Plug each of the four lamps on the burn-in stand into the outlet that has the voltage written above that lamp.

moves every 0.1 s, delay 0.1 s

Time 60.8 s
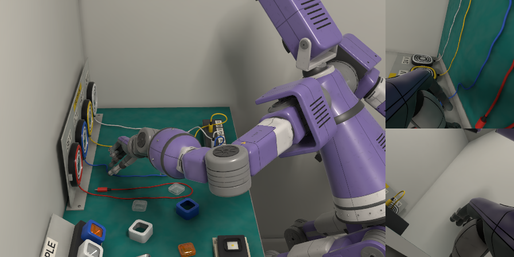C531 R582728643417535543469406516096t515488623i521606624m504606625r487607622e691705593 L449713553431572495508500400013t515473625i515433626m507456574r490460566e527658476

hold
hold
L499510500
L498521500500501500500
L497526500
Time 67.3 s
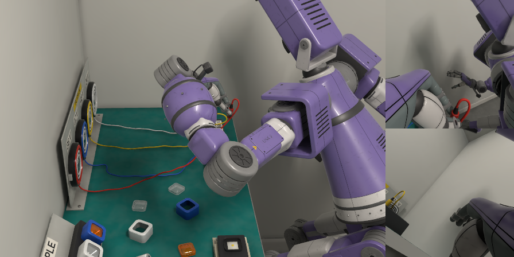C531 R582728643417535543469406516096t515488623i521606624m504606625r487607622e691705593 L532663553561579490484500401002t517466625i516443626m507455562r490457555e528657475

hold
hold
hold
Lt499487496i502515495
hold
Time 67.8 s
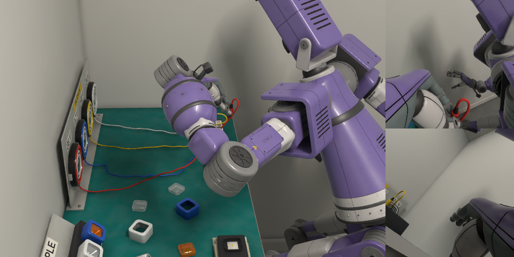C531 R582728643417535543469406516096t515488623i521606624m504606625r487607622e691705593 L531663553561579490484500401002t518466625i516442626m507455562r490457555e528657475

hold
hold
hold
hold
hold
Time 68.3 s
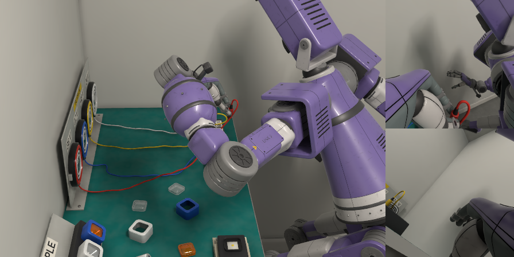C531 R582728643417535543469406516096t515488623i521606624m504606625r487607622e691705593 L532663553561579490484500401002t515466625i516443626m507455562r490457555e528657475

hold
hold
L499502513500499499500
L498505527500498498500
L497507538499498498500
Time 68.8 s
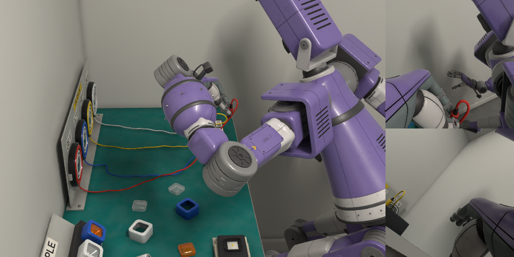C531 R582728643417535543470406516096t515488623i521606624m504606625r487607622e691705593 L531663555561578491485500401002t515466625i516443626m507455562r490457555e527657477

L496508545499497497500t501485495i502516494m500500501
L495510548500496497500
L495512550500496497500t501483494i503519493e470512534
L494515549500496497500t502480493i504521491
L494518549501496497500t502478492i504523490
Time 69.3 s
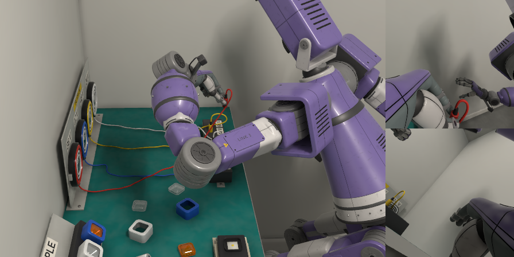C531 R582728643417535543469406516096t515488623i521606624m504606625r487607622e691705593 L529668579566575493490499401002t515466624i516443626m507455563r490457555e509664493

L493522546501497497500t503476490i505526488
L491526543500497498500t503473489i505528487
L491532538500497499500
L492536533500498499500
L494536524e496513515
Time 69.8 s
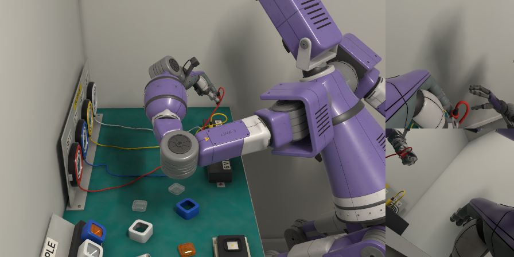C531 R582728643417535543469406516096t515488623i521606624m504606625r487607622e691705593 L525680602570571496495499400001t515465624i516443626m507455563r490457555e499672511

L496534516500499500500
L497531509
L498532506t503476491i504525489
L499532502t502484495i503517494m500500499
L500532500t502487496i502514495
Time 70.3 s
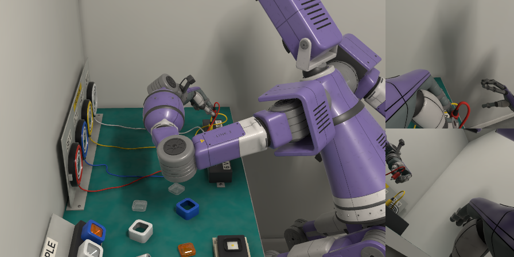C531 R582728643417535543469406516096t515488623i521606624m504606625r487607622e691705593 L523698611571571497496499400001t514466625i516443626m507455563r490457555e498680517

L500528500
L500523500t502486496
L500514500
hold
hold
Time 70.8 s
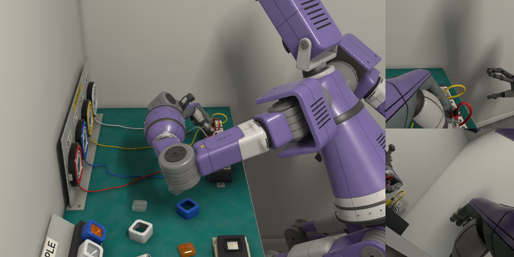C531 R582728643417535543469406516096t515488623i521606624m504606625r487607622e691705593 L523712611571571497496500400002t514466625i516443626m507455562r490457555e500685516

hold
L500502500499500500500
L500506500498500500500
L499507500498500500500
L498506500498500500500
L495504499
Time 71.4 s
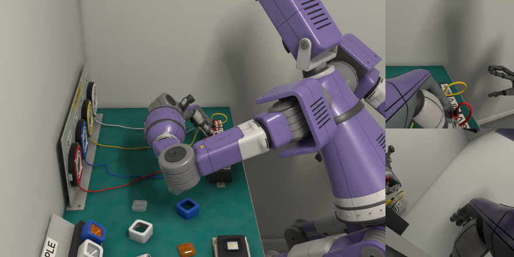C531 R582728643417535543469406516096t515488623i521606624m504606625r487607622e691705593 L523714611570571495496497400002t514466625i516443626m507455562r490457555e500685517

L492502498
L491500498e499495499
L491500498
L491500498
L492500498
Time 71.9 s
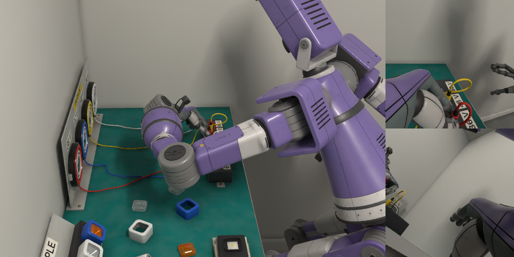C531 R582728643417535543470406516096t515488623i521606624m504606625r487607622e691705593 L519715610570571495496496400002t514466625i516443626m507455562r490457555e500684517

L499499499
L505499501
L509500502
L509500502
L508499501
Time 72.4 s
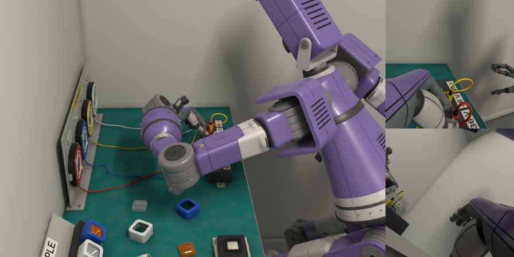C531 R582728643417535543470406516096t515488623i521606624m504606625r487607622e691705593 L520714610570571495496496400002t514466625i516443626m507455562r490457555e500684517

L507499501
hold
hold
L500499500
hold
hold
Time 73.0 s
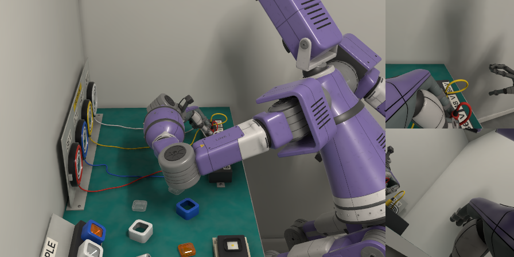C531 R582728643417535543470406516096t515488623i521606624m504606625r487607622e691705593 L522714611570571495496496400002t514466625i516443626m507455562r490457555e500684517

L500500500
L500500500499500500500
L500501501498500501500
L500502501
L500503500
L500504500
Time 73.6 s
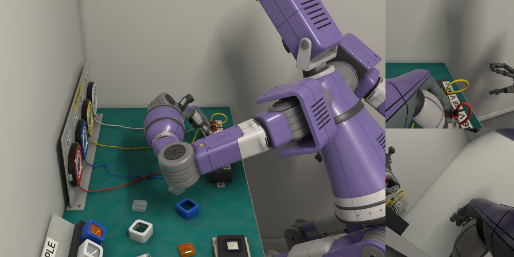C531 R582728643417535543469406516096t515488623i521606624m504606625r487607622e691705593 L522714611570571493496495400002t514466625i516443626m507455562r490457555e499684517

L500504500
L500504500
L500505499501500500500t502484495i502516494m500500501
L500506499502500500500t502481494i503519493
L500506498502500500500t502479492i503521491
